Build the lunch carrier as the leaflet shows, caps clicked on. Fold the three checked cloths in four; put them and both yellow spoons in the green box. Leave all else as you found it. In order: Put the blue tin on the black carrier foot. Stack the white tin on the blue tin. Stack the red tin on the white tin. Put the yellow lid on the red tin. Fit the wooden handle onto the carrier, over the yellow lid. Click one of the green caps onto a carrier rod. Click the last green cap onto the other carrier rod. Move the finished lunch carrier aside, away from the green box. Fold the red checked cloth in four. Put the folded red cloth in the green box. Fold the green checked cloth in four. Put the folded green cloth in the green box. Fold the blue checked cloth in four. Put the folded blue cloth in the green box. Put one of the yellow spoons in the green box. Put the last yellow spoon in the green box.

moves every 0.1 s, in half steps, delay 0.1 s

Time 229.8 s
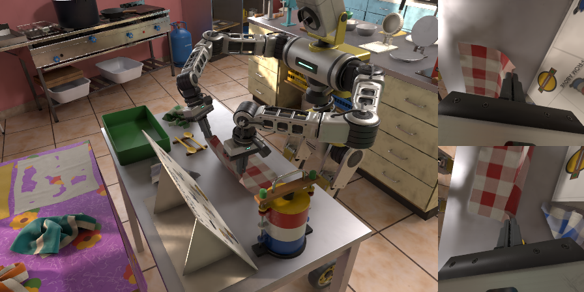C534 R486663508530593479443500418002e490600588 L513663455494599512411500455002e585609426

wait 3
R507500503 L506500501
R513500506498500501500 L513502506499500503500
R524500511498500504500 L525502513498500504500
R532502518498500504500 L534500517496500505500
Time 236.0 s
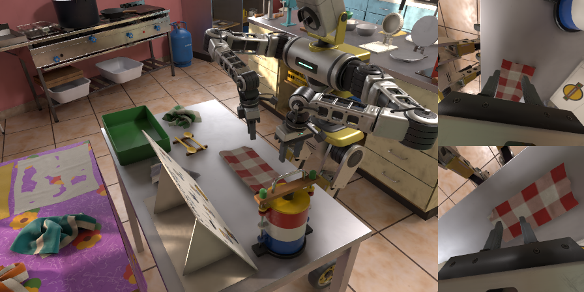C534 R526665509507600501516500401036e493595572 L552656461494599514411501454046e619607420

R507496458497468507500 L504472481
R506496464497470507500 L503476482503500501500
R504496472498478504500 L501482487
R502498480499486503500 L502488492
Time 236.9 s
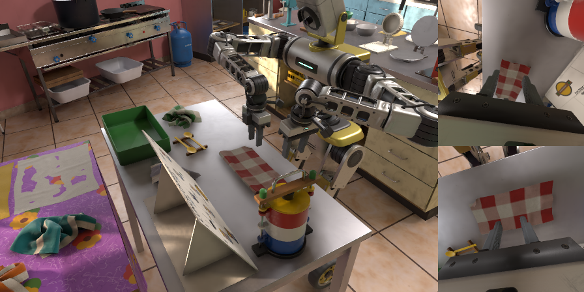C534 R528663497500600500545500411039e498595561 L553648456493599516411500455049e623605421

R497516499
R495530496
R492540495
R492548495e502518492
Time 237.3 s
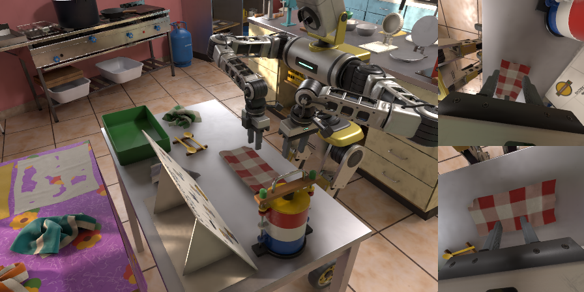C534 R527668496500600500545500411039e498597561 L553649456493599516411500455049e623605420

R492552495
R491552494
R491552494
R492550495
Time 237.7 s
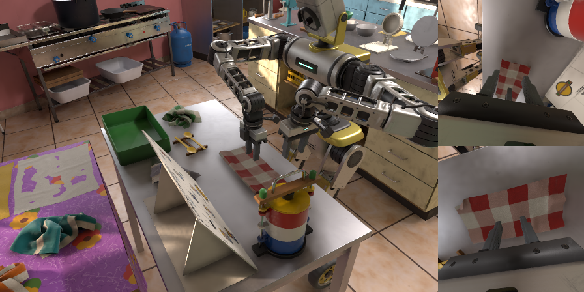C534 R525680495500600500545500411039e498602559 L553649456493599516411500455049e623606420

R494544494
R495534496
R496522498
R497510499
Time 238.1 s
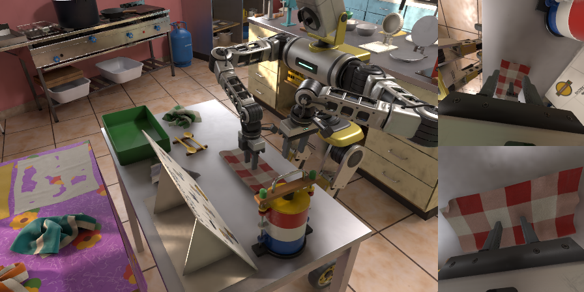C534 R524688494500600500545500411039e498608557 L553649456493599516411500455049e623606420

hold
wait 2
R500502500
R500506500
R501508502
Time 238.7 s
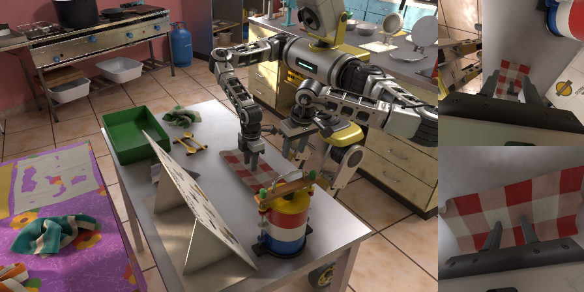C534 R524689494500600500545500411039e498609557 L553649456493599516411500455049e623606420

R501508502500500500495
R500506500
R499506498
R500506500
R500506500500498500492
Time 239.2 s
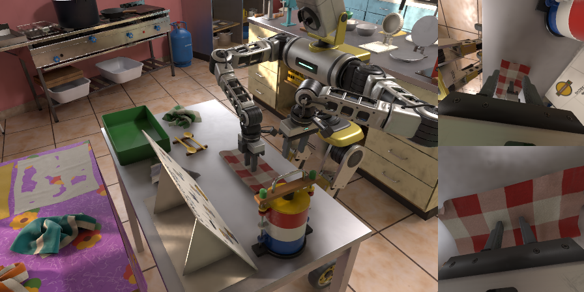C534 R524691494500600500545500411034e499610557 L553648456493599515411500455049e623606420

hold
R500506500500500500495
hold
R500506500500500500494
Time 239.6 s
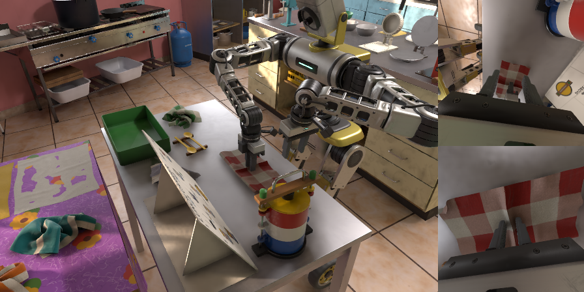C534 R524691494500600500546500411022e499610557 L553649456493599515411500455049e623606420

hold
R500506500500500500494
hold
R500506500500500500497
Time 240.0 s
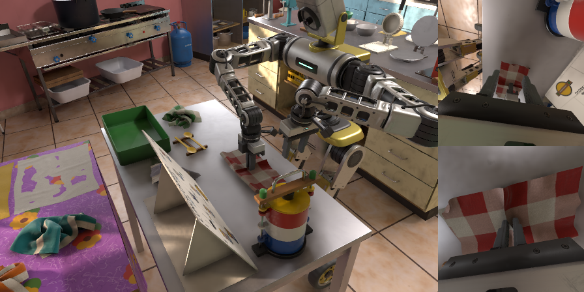C534 R524691494500600500545500411010e499610557 L553649456493599515411500455049e623606420

hold
R500506500500500500495
hold
hold
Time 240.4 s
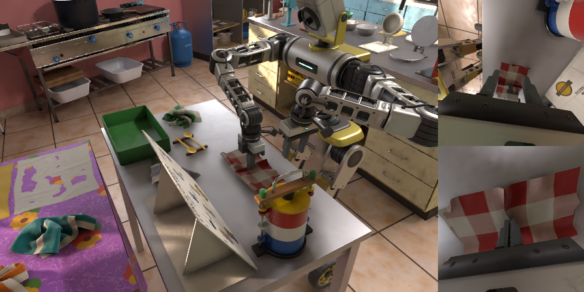C534 R524691494500600500545500411002e499610557 L553648456493599515411500455049e623606420

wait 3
R501500502
R501496502
R500488500
R499478498
R500474500
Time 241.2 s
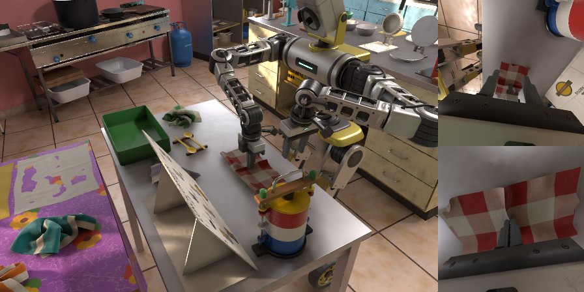C534 R524689494500600500545500411002e498610557 L553649456493599516411501455049e623606420

R500472500
R500472500
R500474500
R500476500
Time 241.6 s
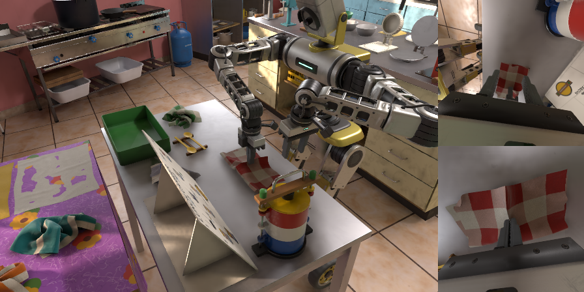C534 R524684494500600500545500411002e498607558 L553648456493599516411500455049e623606420

R500476500
R500482500
R500490500
R500494500
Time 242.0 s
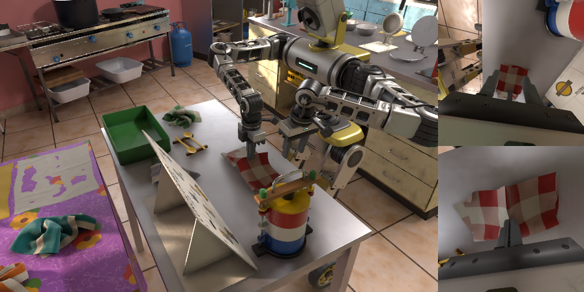C534 R524679494500600500545500411002e498604559 L553648456493599516411500455049e623606420

R500498500
hold
hold
R500504500
R500508500
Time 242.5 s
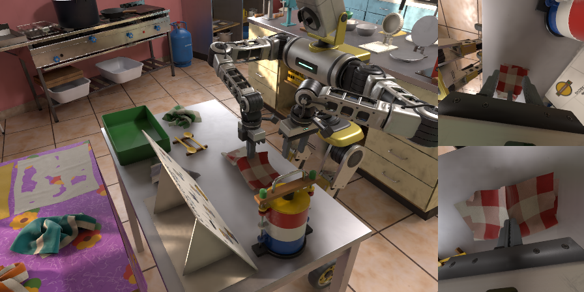C534 R524678494500600500545500411002e498604559 L553649456493599516411500455049e623606420

R500514500
R500520500
R498524501e503506493
R498526501
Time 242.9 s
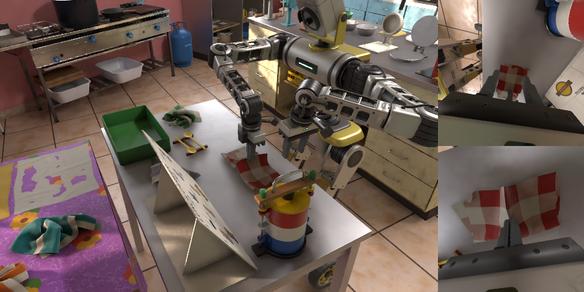C534 R524681494500600500545500411002e498606559 L553649456493599516411500455049e623606420

R498524501
R498524501
R498524501
R500522500
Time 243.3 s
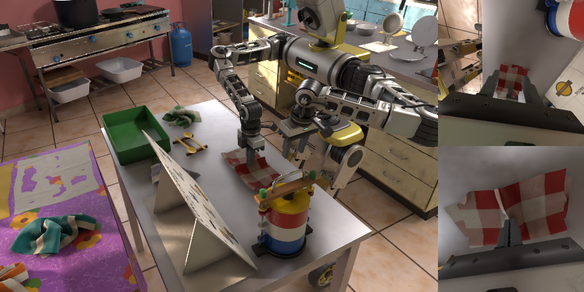C534 R524686495500600500545500411002e498608558 L553649456493599515411500455049e623605421

R500516500502500499500
R500510500
hold
hold
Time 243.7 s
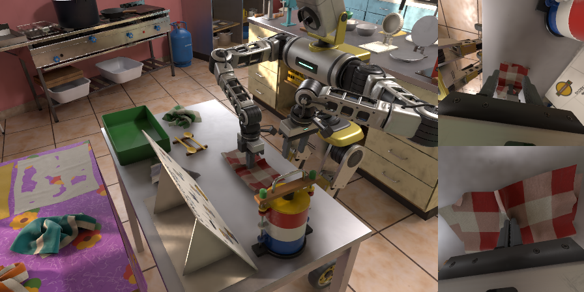C534 R524690495500600501545500411002e498610557 L553649456493599516411500455049e623605420

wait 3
R498502501
R498502501500500500510
R500502500500500500508
hold
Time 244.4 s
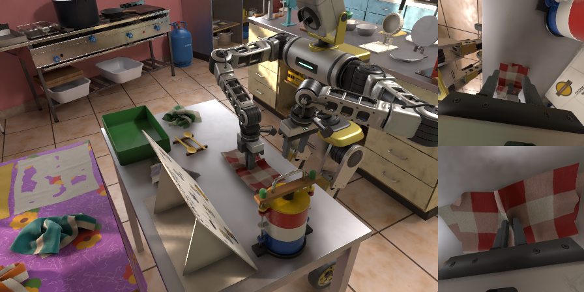C534 R523690495500600501545500411011e498610557 L553649456493599516411500455049e623605420

hold
R500500500500500500511
hold
R500502500
hold
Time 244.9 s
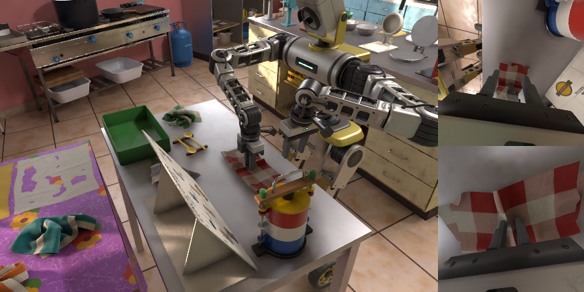C534 R523690495500600501545500411020e498610557 L553649456493599516411500455049e623605421

R500502500
R500502500
hold
hold
hold
hold
hold
hold
R500500500
hold
R500502500
hold
hold
R500500500
hold
R500502500
hold
hold
hold
hold
hold
hold
hold
hold
hold
hold
R500500500
hold
R500502500
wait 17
R500502500500500500510
hold
hold
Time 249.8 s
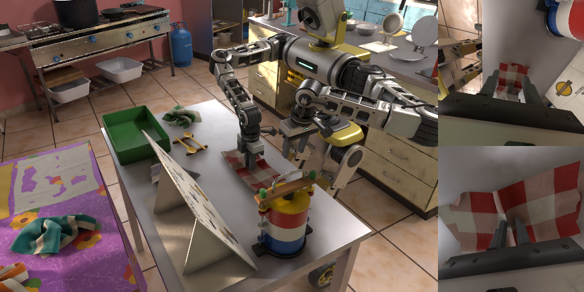C534 R523691495500600501545500411030e498610557 L553649456493599516411500455049e623605421

R500500500
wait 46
R500500500500500500510
hold
hold
hold
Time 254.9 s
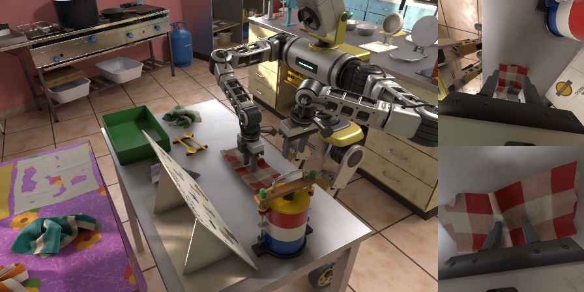C534 R523690495500600501545500411040e498610557 L553649456493599516411500455049e623605421

hold
hold
hold
hold
hold
hold
hold
hold
hold
hold
hold
hold
hold
hold
hold
hold
hold
hold
hold
hold
hold
hold
hold
hold
hold
hold
hold
hold
hold
hold
hold
hold
hold
hold
hold
hold
hold
hold
hold
hold
hold
hold
hold
hold
hold
hold
R500500500500500500510
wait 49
R500498500500500500510
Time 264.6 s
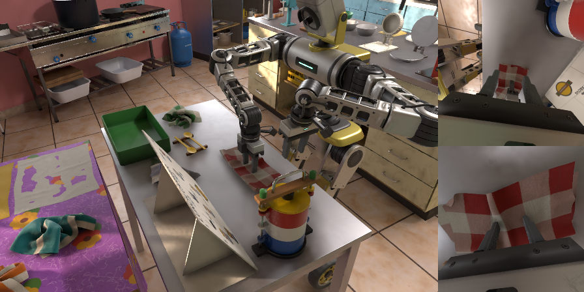C534 R523690495500600501545500411050e498610557 L553649456493599516411500455049e623605421

hold
hold
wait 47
R500500500500500500510
hold
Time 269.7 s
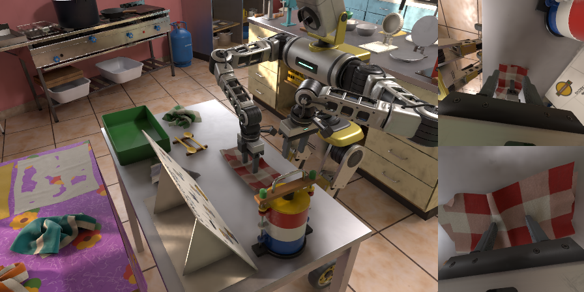C534 R524690495500600501545500411060e498610557 L553649456493599516411500455049e623605421

hold
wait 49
R499494503
R500486504
R503474508
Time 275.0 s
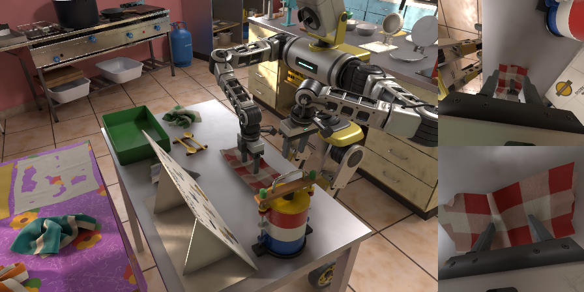C534 R523690495500600501545500411070e498610557 L553649456493599516411500455049e623605420

R504466510
R505460511498500501500
R504456514
R504458514
